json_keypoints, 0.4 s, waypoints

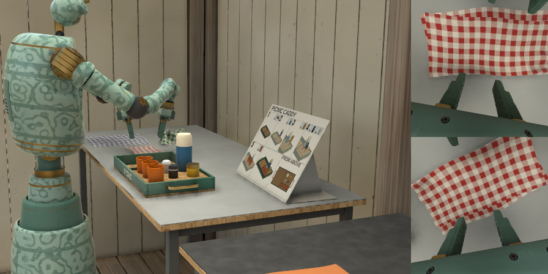R 484 -30 85, -20 5 -98, 22 98 0, 46. L 364 16 83, 18 -4 -98, -22 -97 0, 46. Base. Camera -256 -2447 556, 36 91 -19, 93 -37 0
{"right": {"points": [507.4, -35.8, 203.0, 476.6, -62.6, 85.4, 491.0, 1.9, 85.5]}, "left": {"points": [341.7, 21.4, 201.0, 356.3, -16.0, 83.2, 371.1, 48.5, 83.1]}, "base": [0.0, 0.0, 0.000]}

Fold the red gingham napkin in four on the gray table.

{"right": {"points": [506.9, -4.9, 172.8, 483.5, -37.9, 55.2, 482.5, 28.0, 55.4]}, "left": {"points": [349.6, -8.6, 171.8, 373.9, -40.8, 54.0, 372.9, 25.3, 54.3]}, "base": [0.0, 0.1, 0.000]}
